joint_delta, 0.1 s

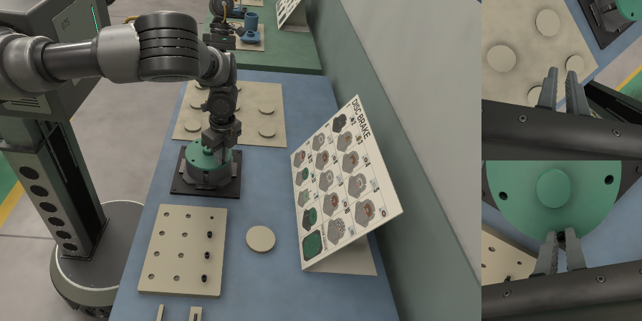R joints 108 8 -128 101 -52 11 -142, 508 -103 96, 0 0 -100, 60 80 0, 12. L joints 104 54 -104 123 -58 13 119, 451 228 187, 2 -44 -90, -69 -66 31, 12. Torso joints 786. Base. Camera 583 -791 769, -2 72 -70, 99 9 6

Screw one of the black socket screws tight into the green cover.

R477517543498452484787488 L500500500501500499502500 B500500500
